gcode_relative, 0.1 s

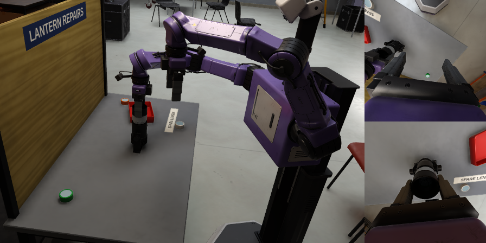R 575 -198 176, 0 0 -100, -25 -97 -1, 62. L 484 -1 352, 0 0 -100, 0 100 0, 94. Base. Camera 687 947 782, -22 -84 -49, -98 20 8

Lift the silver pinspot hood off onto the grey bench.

T1 G91 G1 X-0.2 Y-0.2 Z0.8 A0.2 B0.0 C11.7 S51.9
